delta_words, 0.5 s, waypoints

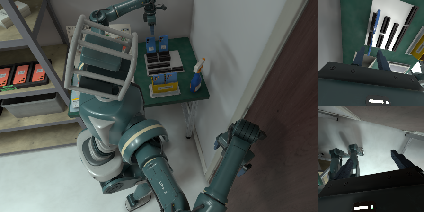R 229 746 290, 0 100 0, 54 0 -84, 110. L -68 806 1154, 1 100 0, 15 0 -99, 36. Base. Camera 1739, -2 81 58, 100 3 0

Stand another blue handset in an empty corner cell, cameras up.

R right 0 L down 12 away 1 tipaway 0 close 8 B500500500
